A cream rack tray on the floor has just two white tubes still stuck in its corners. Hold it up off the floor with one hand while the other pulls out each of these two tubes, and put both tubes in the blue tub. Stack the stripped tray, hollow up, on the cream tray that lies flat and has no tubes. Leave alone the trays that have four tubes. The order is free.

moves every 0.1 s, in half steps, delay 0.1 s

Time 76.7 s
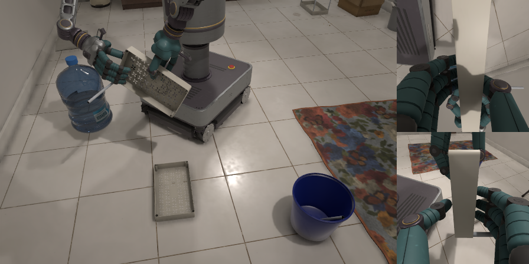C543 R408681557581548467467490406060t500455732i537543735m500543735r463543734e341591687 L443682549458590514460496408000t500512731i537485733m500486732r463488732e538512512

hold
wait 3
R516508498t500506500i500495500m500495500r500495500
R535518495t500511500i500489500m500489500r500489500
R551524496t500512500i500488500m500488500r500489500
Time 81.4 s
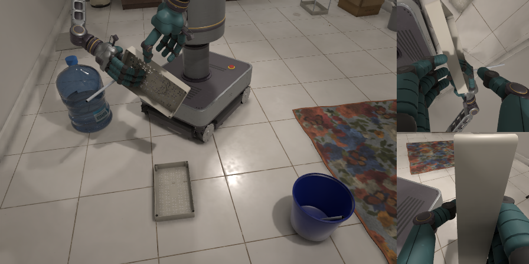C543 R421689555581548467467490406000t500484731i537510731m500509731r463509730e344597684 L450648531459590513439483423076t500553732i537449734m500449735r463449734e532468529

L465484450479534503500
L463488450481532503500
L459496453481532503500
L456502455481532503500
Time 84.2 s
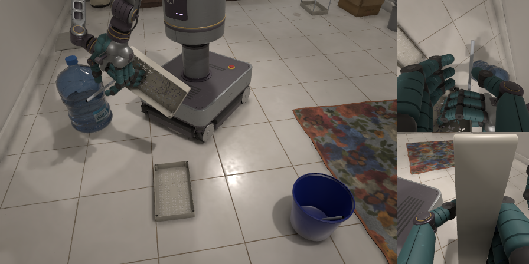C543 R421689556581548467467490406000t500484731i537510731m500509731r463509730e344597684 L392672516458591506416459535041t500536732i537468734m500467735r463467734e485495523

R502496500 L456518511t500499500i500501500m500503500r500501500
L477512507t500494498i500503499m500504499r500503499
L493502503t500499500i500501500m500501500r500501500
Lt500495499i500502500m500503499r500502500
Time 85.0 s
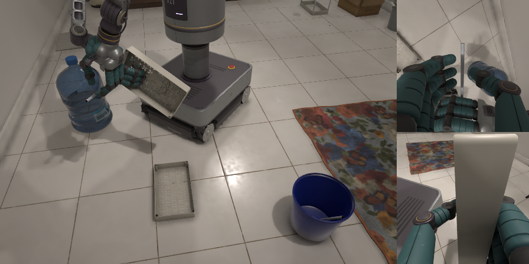C543 R421689556581548466467490406000t500484731i537510731m500509731r463509730e344597684 L384675518459591506416460536031t500531731i537471735m500471734r463471734e475498526

L494512501
L486526502
L483536505
L483536505500500502500
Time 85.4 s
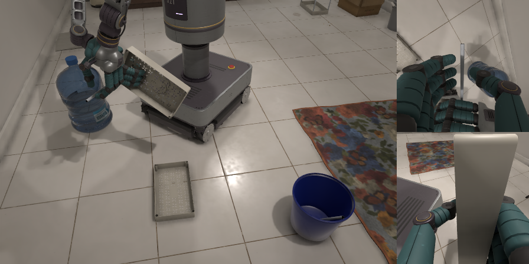C543 R421689555581548466467490406000t500484731i537510731m500509731r463509730e344597684 L382679518459591506416460536033t500532732i537470734m500471734r463470734e473501526

L487530504
L490522502
L493510503
hold
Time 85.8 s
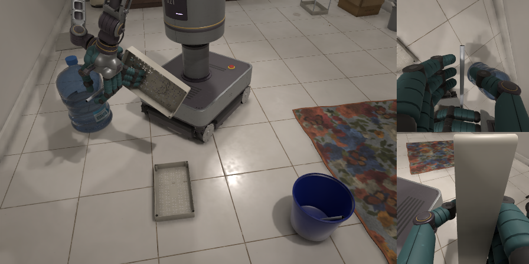C543 R421689555581548466467490406000t500484731i537510731m500509731r463509730e344597684 L379686519459591507416459536033t500532732i537470734m500471734r463470734e470509525

hold
hold
L504494499
L507494497
hold
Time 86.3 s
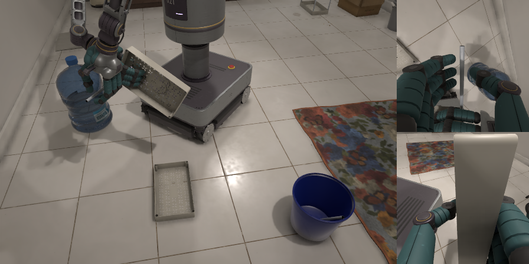C543 R421689555581548466467490406000t500484731i537510731m500509731r463509730e344597684 L379686519458591506416459536033t500532732i537470734m500471734r463470734e470509525

hold
hold
Lt500485498i500511498m500510498r500510498
hold
Lt500485498i500511498m500510498r500510498
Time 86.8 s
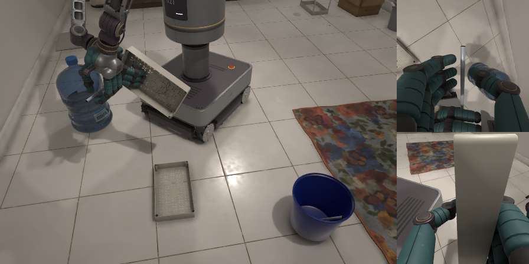C543 R421689555581548466467490406000t500484731i537510731m500509731r463509730e344597684 L380686519458591506416459536024t500527731i537474734m500475733r463474734e471509525

Lt500485497i500510498m500510498r500510498
Lt500488498i500510498m500510498r500510498
Lt500485496i500510497m500510498r500509498
Lt500484496i500510497m500511497r500510498
Lt500482495r500510497
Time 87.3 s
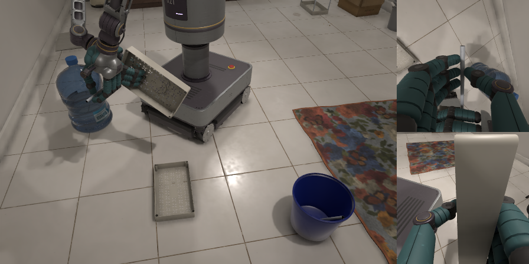C543 R421689555581548466467490406000t500484731i537510731m500509731r463509730e344597684 L380686519458591506416459536006t500517732i537482733m500482733r463482733e471509525

Lt500481493
Lt500477489r500511496
Lt500475486
L502496500
L502494498
L505488495496498501500
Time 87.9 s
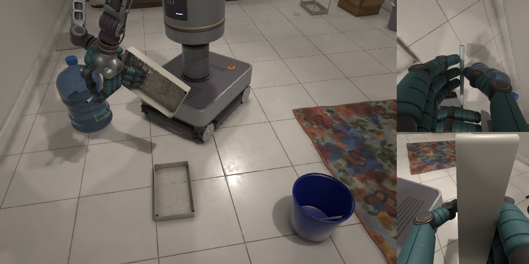C543 R421689555581548466467490406000t500484731i537510731m500509731r463509730e344597684 L380686519458591506416459536005t500515731i537481734m500481734r463481734e471509525

L508482487493494503500
L508480485491492505500
L509480483493492505500
Rt500505499i500492497m500490496r500490498 L507482483493494503500
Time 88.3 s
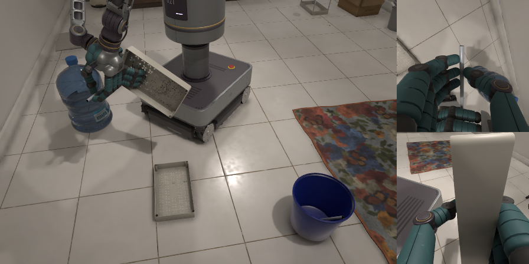C543 R421689555581548467468489406000t500484731i537508730m500509731r463511730e344596684 L381683517456590500415459534005t500515731i537481734m500481734r463481734e473506525

Rt500508498i500489496m500488495r500491498 L503482482493496503500
Rt500511497m500487494 L485478492490508502500
Rt500516495i500489496m500487494r500488496 L472478500488518502500
Rt500520492i500489494m500487493r500487494 L489488494496506501500
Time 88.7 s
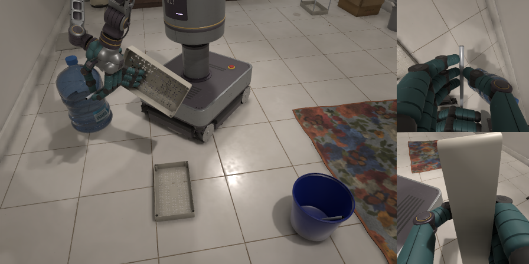C543 R420689555581548468469489406000t500483733i537505730m500509731r463512732e343596682 L380680516455589497417459538005t500514731i537481734m500481734r463481734e474504525

Rt500522491i500488494 L517504480506484501500t500491496
L539514472514470502500t500486494
Rt500505497i500498499m500493497r500488496 L538514474514470502500t500481492
Rt500508495i500497498m500489495r500487495 L511500483502492502500t500479491i500509497
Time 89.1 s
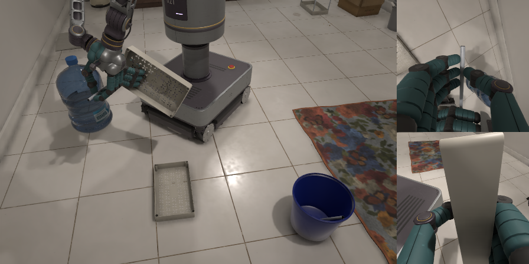C543 R421689555582548469470489405000t500484733i537505730m500509731r463512732e343596682 L384682514455589496413458527005t500515731i537483734m500482734r463481734e475504524

Rt500512493i500496497m500487494r500487494 L476484496490516500500t500478490i500508497
Rt500517490i500495496m500487493r500487493 L457474506484528500500t500477489r500513495
R503498509t500522489i500494496r500487494 L458474508484526500500
Rt500524488i500493496m500487493r500487494 L487488494494506499500
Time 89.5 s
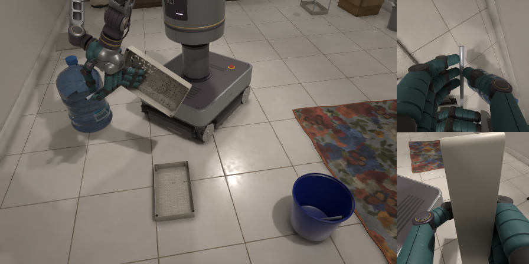C543 R420689555581548468469489405000t500483731i537506729m500508730r463511731e343596682 L379680516455589497418460540005t500514731i537480734m500481734r463481734e473503526

L517502478506484501500
L539514472514470502500
R504498501t500506499i500495499m500495498r500493498 L543518482516472502500t500501501
Rt500510499i500492499m500491498r500491498 L510502498504494503500t500502500r500505498
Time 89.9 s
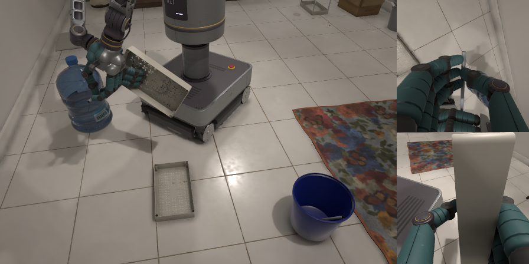C543 R421689556581548467468490406000t500483731i537508729m500508730r463509730e344596683 L384682512455589496413458527000t500505727i537490731m500483733r463490731e475504524

Rt500514498i500491498m500490497 L481486505492514501500r500505498
Ri500489496r500490497 L474484508490516498500r500505498
R502496502t500520493i500487493m500487493r500489495 Lr500506498
Rt500523490i500488494r500487494
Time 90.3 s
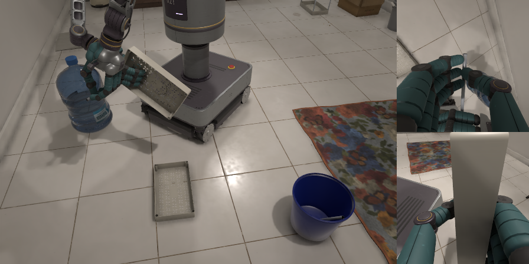C543 R421689555581548467468490406000t500482734i537508732m500508731r463508731e344596684 L381681513455589496415459533000t500509728i537490731m500486733r463492730e475505524

hold
L502496500t500512504i500491504m500496502r500487505
Lt500517504i500485504m500490502r500481505
Rt500509494i500495496m500494496r500494496 Lt500520503i500481503m500487501r500473505
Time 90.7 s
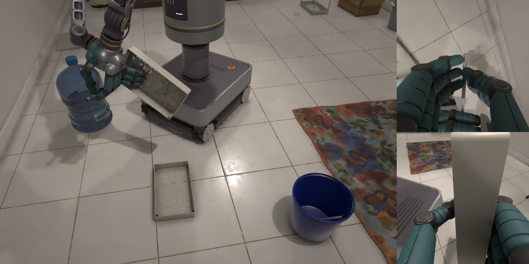C543 R421689556581548467467490406000t500483734i537508732m500508731r463508731e344596684 L381681513455589495415459533000t500514730i537487732m500485733r463489732e474504525

Rt500510493i500494496m500492495r500493495 L502496502t500521501i500481501m500481501r500479501
Rt500511492i500493496m500491495r500492495 Lt500517500i500484500m500484500r500485500
Rt500517490i500489494m500488494r500490495 Li500490500r500493499
Rt500522489i500487494m500487494r500489495 Lm500495500
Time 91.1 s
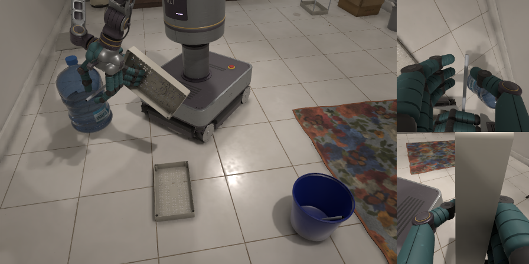C543 R421689556581548466467490406000t500481732i537508731m500507730r463505729e344596684 L381681513455589496415459533043t500536732i537465734m500465734r463464735e474504525

Rt500523489i500487493
L502494500
L510480502502502500500
Rt500509499i500496499m500497499r500499500 L522462501
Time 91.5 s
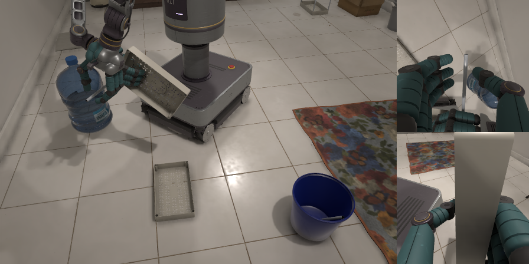C543 R421689556581548466467490406000t500481731i537507730m500506729r463505729e344596684 L382680513455589496415459533049t500540732i537462734m500463734r463463734e474504525

Rt500514498i500493498m500496499r500498501 L540454500502504500500
Rt500513498i500490496m500494498r500497500 L555458500502506498500
Rt500516496i500488494m500491496r500495499 L569476498504506499500
Rt500520493i500487494m500487494r500491496 L579494498504506499500
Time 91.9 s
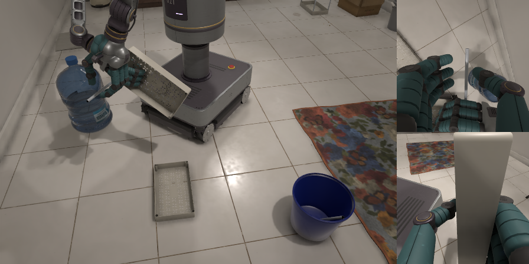C543 R421689556581548466467490406000t500482734i537508731m500508731r463508731e344597684 L390672513455589498416459535049t500540732i537462734m500463734r463463734e482496524

Rt500523490r500488494 L585510499504506499500
L579512498504506499500
L569510498504504499500
Rt500507496i500495497m500495497r500496497 L557506499504504499500
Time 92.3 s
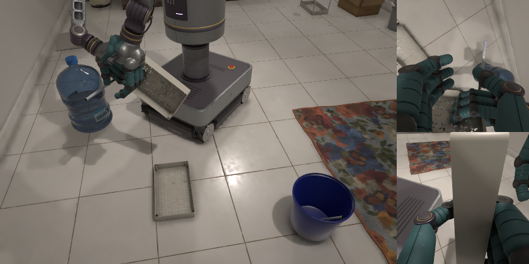C543 R421689556581548466467490406000t500482734i537508731m500508731r463507731e344597684 L406674513456590501417459537049t500540732i537462734m500463734r463463734e495496519

Rt500511493i500492496m500492496r500493496 L535502499
Rt500512492i500490495m500491495r500491495
Rt500517490i500488494m500489494r500489494 L502498502
Rt500522488i500487493m500487493r500488494 L500498502500500498500
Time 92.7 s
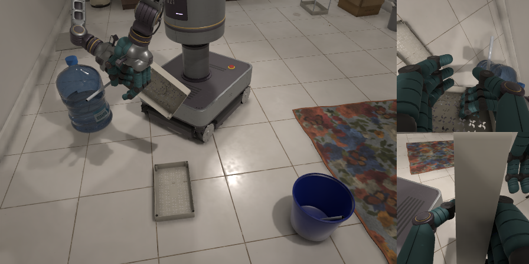C543 R421689555581548466467490406000t500481732i537507731m500507730r463506729e344596684 L412675513456590503417458537049t500540732i537462734m500463734r463463734e503497517

Rt500524488i500487493
hold
L496494501t500497500i500502500m500502500r500502500
L469488507502500500500t500495500i500505500m500505500r500504500
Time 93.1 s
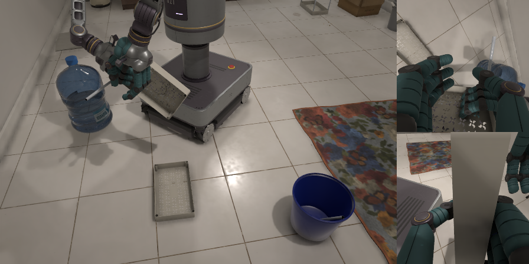C543 R421689555581548467467490406000t500481731i537507730m500506729r463505728e344596684 L413675513457590503417459537049t500540732i537462734m500463734r463463734e502497517

L439480513502500498500
L418476518502502498500t500495500i500505500m500505500r500504500
L414476521503502496500t500496500i500504500m500504500r500504500
L420488520t500498500i500501500m500501500r500501500
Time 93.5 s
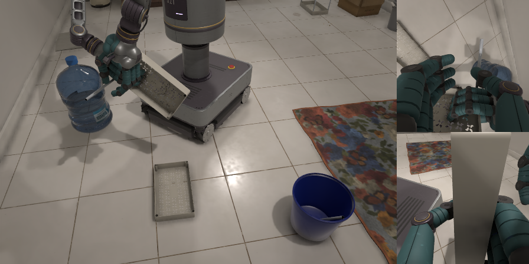C543 R421689555581548466467490406000t500481731i537507730m500506729r463505728e344596684 L400672515458590506417459537038t500535732i537468734m500468734r463467734e493495520

L426498519502500498500t500493498i500503499m500503499r500503499
L443512516t500499500i500500501m500500501r500499500
L455518513t500495499i500502500m500503500r500502500
R502496500 L476512509t500502501i500500501m500500501r500500501
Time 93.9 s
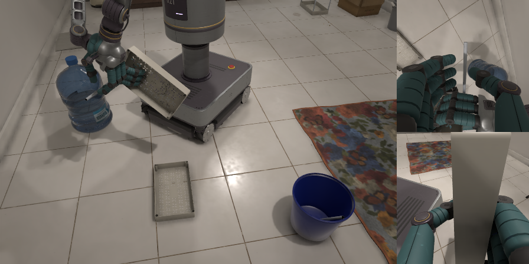C543 R421689556581548466467490406000t500481731i537507730m500506729r463505728e344596684 L386673519459591508416459536033t500531731i537470734m500470734r463469734e477496526

L493502503500500502500r500502501
Lm500499500
Lr500501500
hold
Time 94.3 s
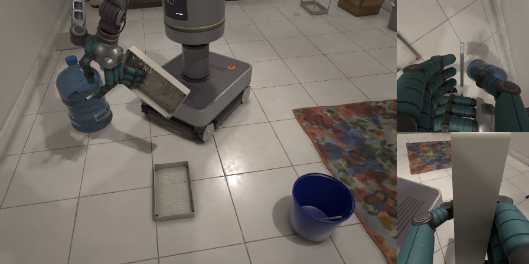C543 R421689556581548466467490406000t500481731i537507730m500506729r463505728e344596684 L383674519459591508416459536033t500532732i537470735m500470735r463470735e474498527

hold
hold
L504496499
hold
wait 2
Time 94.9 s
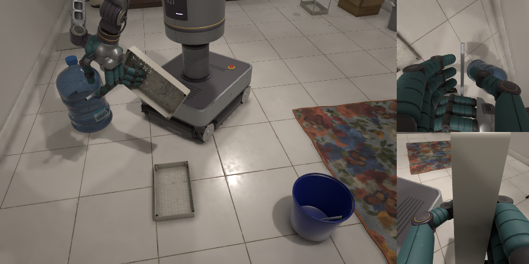C543 R421689555581548466467490406000t500481731i537507730m500506729r463505728e344596684 L384674519459591508416459536034t500532732i537470735m500470735r463470735e475498526

L491520503
L483540505
L479550507
R500496500 L483538505
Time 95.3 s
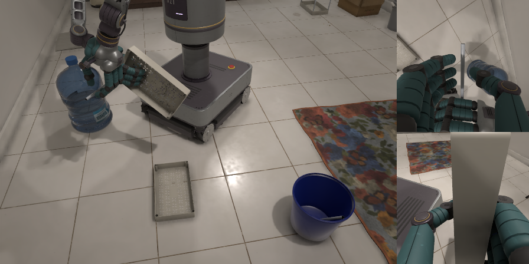C543 R421689555581548466467490406000t500481731i537507730m500506729r463505728e344596684 L382679520459591508416459536034t500532732i537470735m500470735r463470735e473502526

L491520503
hold
hold
hold
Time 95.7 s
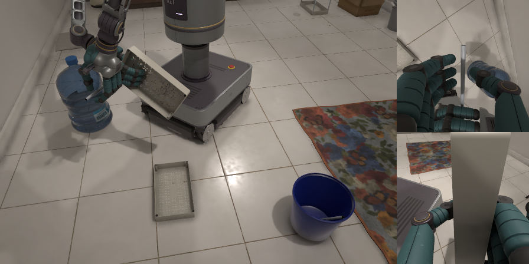C543 R421689555581548466467490406000t500481731i537507730m500506729r463505728e344596684 L379685520459591508416459536034t500532732i537470735m500470735r463470735e470508526

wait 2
L500496502
hold
L500496502
hold
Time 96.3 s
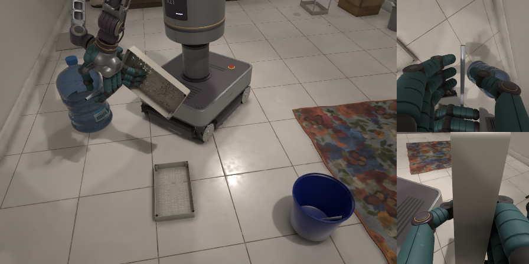C543 R421689555581548466467490406000t500481731i537507730m500506729r463505728e344596684 L379685520459591508416459536034t500532732i537470735m500470735r463470735e470508526

hold
Lt500485499i500511498m500511498r500511498
hold
Lt500485498i500511498m500511498r500511498
Lt500484496i500511497m500511497r500511497
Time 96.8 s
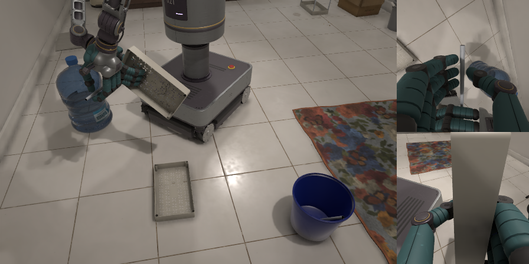C543 R421689555581548466467490406000t500481731i537507730m500506729r463505728e344596684 L379685520459591508416459536011t500519731i537480733m500480733r463480733e470508526

Lt500486496i500511497m500510497r500511497
Lt500483495i500511497m500511497r500511497
Li500511496
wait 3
L505490493496496501500
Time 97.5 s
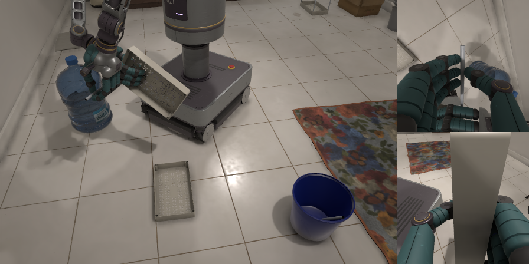C543 R421689555581548466467490406000t500481731i537506730m500506729r463505728e344596684 L379684520459591508417459536006t500517732i537483733m500482733r463482733e470508526

L508482487491492503500
L508478485491492505500
Rt500512498i500497499m500497499r500497500 L506480485493492505500
Rt500513498i500496498m500495499r500494499 L506482485493494503500
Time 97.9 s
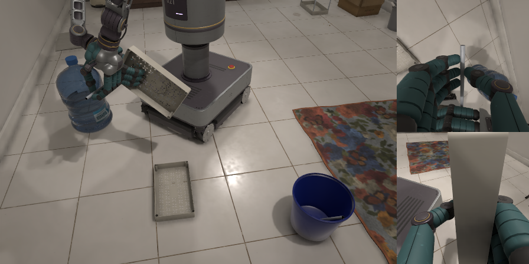C543 R421689555581548466467489406000t500481732i537505729m500506729r463508730e344596684 L381682518456590501416459534006t500517732i537483733m500482733r463482734e473505525

Rt500513499i500495498m500493499r500492499 L502482486491496503500
Rt500516496i500493497m500490497 L484478498488508502500
Rt500519493i500491496m500488495r500488495 L471478504488518502500
Rt500523490i500490496m500487494r500486494 L486488496496504501500
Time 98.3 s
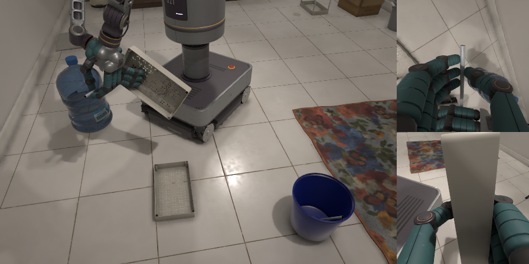C543 R420689555581548467468489406000t500483734i537506730m500508732r463511733e343596683 L380679517455589497417460539006t500517732i537483733m500482733r463482734e473503526

L517504482508482501500
L536514475514470502500
Rt500508494i500498498m500494496r500488494 L538514478514472502500
Ri500497497m500493496r500486494 L510500489502492502500
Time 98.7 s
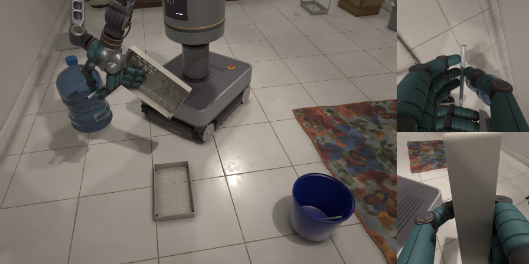C543 R421689555581548468469489406000t500483734i537505730m500508732r463511732e343596683 L383681515456590497414458528006t500517732i537484733m500482733r463481734e475504525

Rt500509493i500496497m500492496 L476484500490516500500
Rt500515491i500495497m500490495r500487494 L456474509484528500500
R503498507t500520489i500494497m500488494r500487494 L456474511484528500500
Rt500524488m500487493 L486488498494506499500
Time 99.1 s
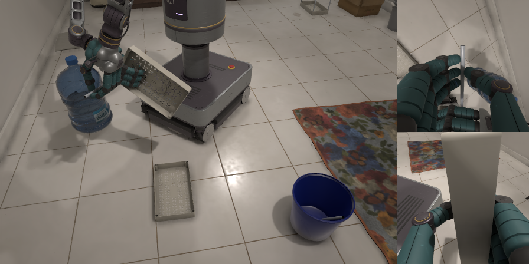C543 R420689555581548467468489406000t500481731i537505728m500507730r463509730e343596683 L379679517455589498418460541006t500517732i537482733m500482734r463482734e472502526

L517502480506482501500
R511500508t500511498i500499501m500495498r500491497 L538512474514470502500
Rt500513498m500493497r500489496 L538514476514470504500
R505498505t500513499i500498502m500491497 L508500487502492502500i500510496
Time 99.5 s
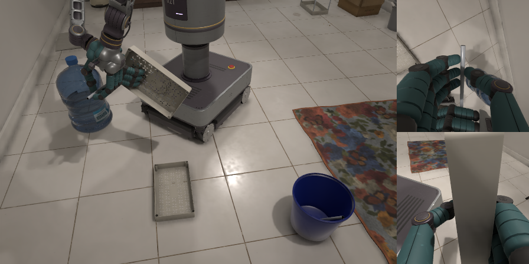C543 R421689555581548468469489405000t500481732i537505729m500507730r463509730e343596683 L383681515456590498414458528006t500517732i537483733m500482733r463482734e475503525

Rt500516496i500496500m500488494r500488495 L478486497492514501500i500508497r500511496
Rt500519493i500494498m500487493r500487494 L471482502490516500500
R503498507t500522489i500491495m500487493 L486488498
hold
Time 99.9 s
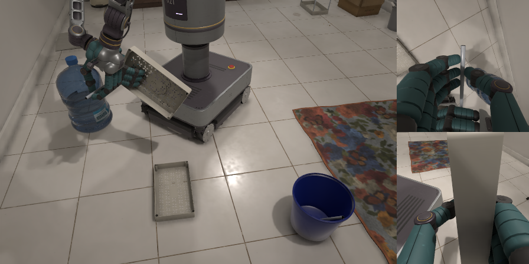C543 R420689555582548468469489405000t500483734i537506731m500508731r463510731e343596682 L381680516455589498415458533006t500517732i537483733m500482734r463482734e475504524

R505498505
Rt500508494i500496496m500493496r500489495 L495494493498500500500
Rt500511493m500490495r500487494 L484488498494510499500
Rt500514491m500487493 L478484501492516501500
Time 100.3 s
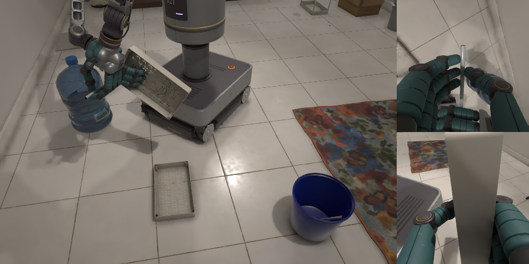C543 R420689555581548468469489406000t500482733i537506730m500508730r463510731e343596682 L381680516456590498416459534006t500517732i537483733m500482733r463482734e474503525

R507500507t500520489i500494497r500487494 L493492493500502500500
Rt500524488i500493497r500487494 L519504483510484502500
Rt500523489i500491497 L536512477514474502500
L538512478514474502500
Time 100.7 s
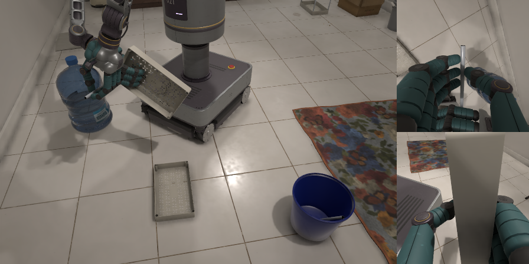C543 R421689555581548468469489406000t500482731i537505729m500507729r463509730e343596683 L382680515456590499415458532006t500517732i537483733m500482733r463482734e474503525

L510500485504492501500
Rt500511498i500498500m500495499r500492498 L480486497494514501500
Rt500514498m500493499r500491498 L458476508486526500500
R503498507t500513498i500497499m500491498 L462476508484526500500
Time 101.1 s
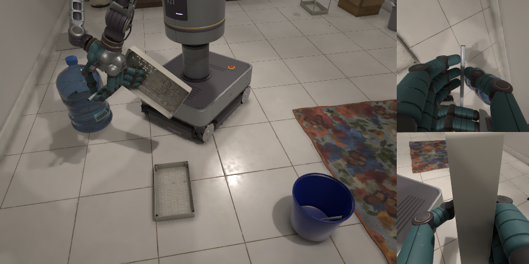C543 R421689555582548469470489405000t500481732i537506730m500507730r463510731e343596681 L382681515455589500415457531006t500517732i537483733m500483733r463482734e477505523

Rt500516496i500495498 L488488498494506499500
Rt500520493i500492496m500487494r500487495 L521504483508482499500
Rt500523490i500491495r500486494 L540514476516470500500
L540514478514472502500
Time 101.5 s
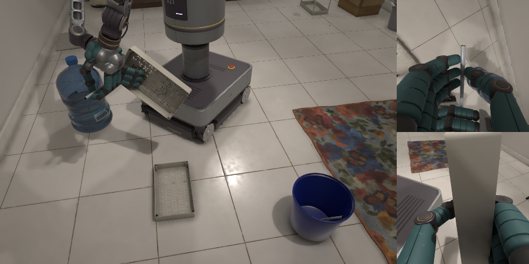C543 R421689555581548468469489406000t500483734i537506730m500508732r463511732e343596682 L382681515456590500414459531006t500517732i537483733m500483733r463482734e474503525

L510498489502492502500
R503498505t500507494i500496498m500493496r500488494 L476484500490516500500
Ri500494496m500492495r500486493 L456474509484528500500
R503498507t500508493i500493495m500490495 L458474510486528500500
